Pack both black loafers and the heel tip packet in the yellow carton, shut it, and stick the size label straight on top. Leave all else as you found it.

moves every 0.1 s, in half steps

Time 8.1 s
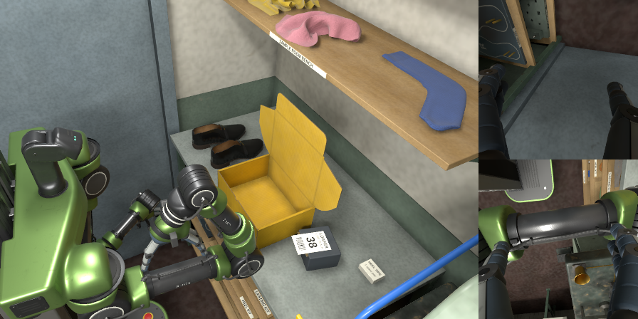C542 R466702384500600500592500539126t500425646i512574647m488574647e509727403 L408850532518588545411533469126t500575645i512426647m488426647e366804442

R498500500
R498498500 L498498500
R499492498e500494500 L498492500e500494500
R499484498e500486500 L498484500e500484500
R497474497e500476498 L498474500e500474500
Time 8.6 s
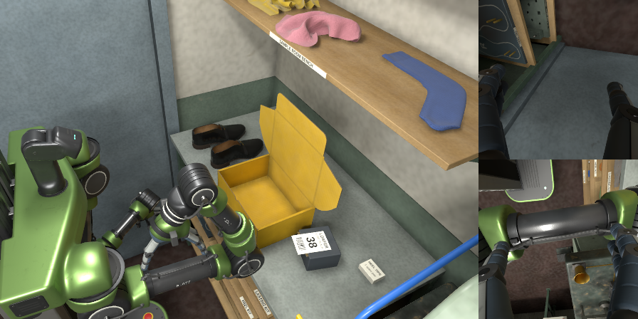C542 R466701384500600500592500539126t500425646i512574647m488574647e509726403 L408849532518588545411533470126t500575645i512426647m488426647e366803442

R496466499e500468500 L499466498e500466500
R498456500e500458500 L499456498e500458500
R498448500e500450500 L500448500e500452502
R498440500e500442500 L500440500e501446502
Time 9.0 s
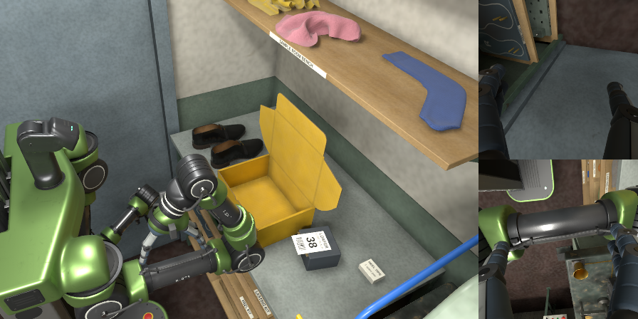C542 R466693384500600500592500539126t500425646i512574647m488574647e509720403 L408841532518588545411533469126t500575645i512426647m488426647e366797442

R499432498e502434500 L500432500e501444502
R499432498e502434500 L498432500e501444502
R499438498e500440500 L498438500e500444502
R498444500e500446500 L498442500e500444500
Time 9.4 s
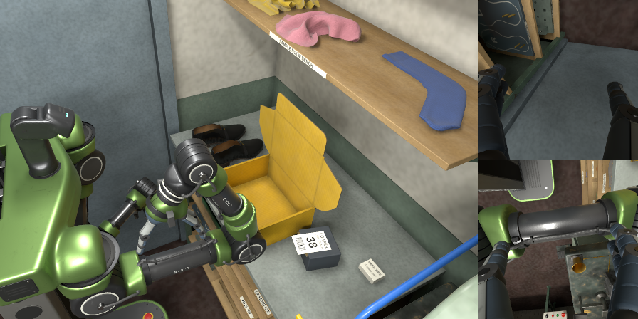C542 R466683384500600500592500539126t500425646i512574647m488574647e509709403 L408831532518588544411533470126t500575645i512426647m488426647e366788442

R498446500e500448500 L500444500e500444500
R498444500e500446500 L500444500e500444500
R496442499e500444500 L500442500e500444500
R496440499e500442500 L498440500e500444500
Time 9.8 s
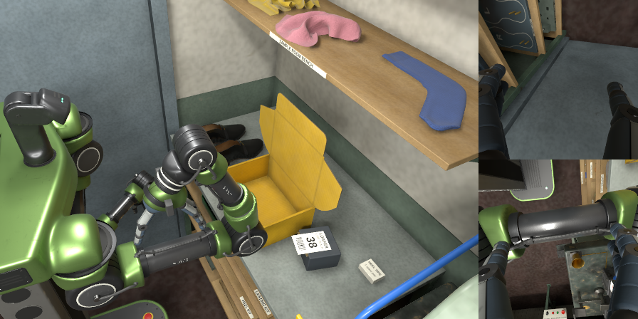C542 R466674384500600500592500539126t500425646i512574647m488574647e509700403 L408822532518588545411533470126t500575645i512426647m488426647e366779442

R496442499e500444500 L498442500e500444500
R499446498e500448500 L498446500e500444500
R499444498e500446498 L499444498e500444500
R499444498e500446498 L499444498e500444500
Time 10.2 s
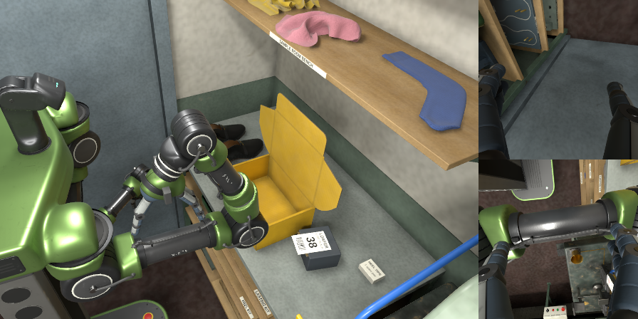C542 R466665384500600500592500539126t500425646i512574647m488574647e509691403 L408813532518588545411533469126t500575645i512426647m488426647e366770442

R498444500e500446500 L499444498e500444500
R498446500e500448500 L498446500e500444500
R498442500e500444500 L500442500e501444502
R498442500e500444500 L500442500e501444502
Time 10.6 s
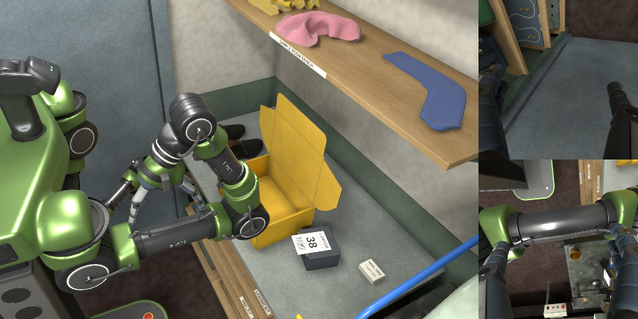C542 R466657384500600500592500539126t500425646i512574647m488574647e509682403 L408805532518588544411533469126t500575645i512426647m488426647e366761442

R497444497e500446500 L500442500e500444502
R497442497e500444500 L498442500e500444500
R497444497e500446500 L498444500e500444500
R498442500e500444500 L498442500e500444500
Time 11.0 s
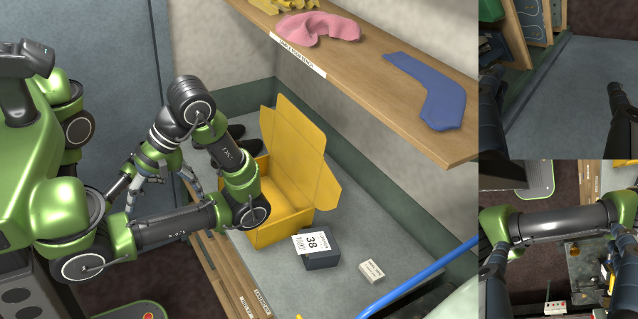C542 R466647384500600500592500539126t500425646i512574647m488574647e509673403 L408795532518588545411533470126t500575645i512426647m488426647e366752442

R498444500e500446500 L498444500e500444500
R498442500e500444500 L498442500e500444500
R498446500e500448500 L498444500e500444500
R499444498e500446500 L498444500e500444500
